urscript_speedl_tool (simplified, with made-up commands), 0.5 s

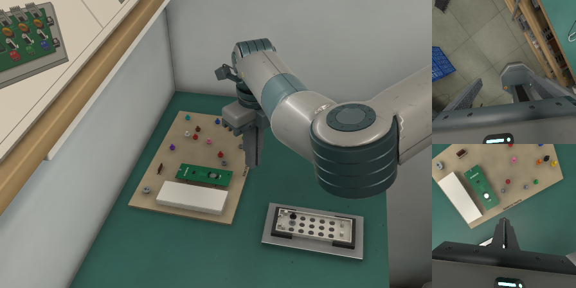R 50 709 761, 0 100 1, 80 0 60, 5. L 591 461 160, 0 100 0, -76 0 65, 128. Base. Camera 785, -3 65 76, 100 5 0

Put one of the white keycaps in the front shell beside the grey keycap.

right: speedl(in_tool([-0.229, -0.047, 0.002, 0.00, 0.00, 0.00]), a=5)
right: rq_move(255)
left: speedl(in_tool([0.000, -0.001, 0.000, 0.00, 0.00, 0.00]), a=5)
left: rq_move(0)
set_base([0.000, 0.000, 0.000])
